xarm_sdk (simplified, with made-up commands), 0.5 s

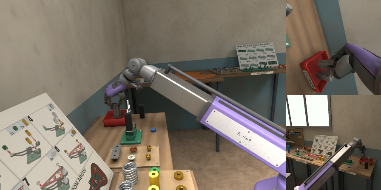R 597 -480 917, 3 -47 -88, 100 7 0, 19, tips 15 29 122, 24 63 123, 7 63 123, -8 28 65, -16 30 57. Base. Camera 632 365 1181, -20 -94 -26, -97 23 -9
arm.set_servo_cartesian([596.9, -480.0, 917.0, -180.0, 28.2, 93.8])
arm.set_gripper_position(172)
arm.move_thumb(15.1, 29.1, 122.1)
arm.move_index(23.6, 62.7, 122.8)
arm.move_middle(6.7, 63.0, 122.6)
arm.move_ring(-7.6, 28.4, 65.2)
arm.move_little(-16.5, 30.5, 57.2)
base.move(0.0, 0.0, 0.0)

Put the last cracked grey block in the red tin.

arm.set_servo_cartesian([597.0, -480.1, 884.5, -180.0, 28.2, 93.8])
arm.set_gripper_position(35)
arm.move_thumb(16.5, 43.2, 117.5)
arm.move_index(22.9, 54.3, 121.0)
arm.move_middle(6.0, 55.5, 120.1)
arm.move_ring(-7.9, 28.4, 63.6)
arm.move_little(-15.7, 30.7, 57.9)
base.move(0.0, 0.1, 0.0)
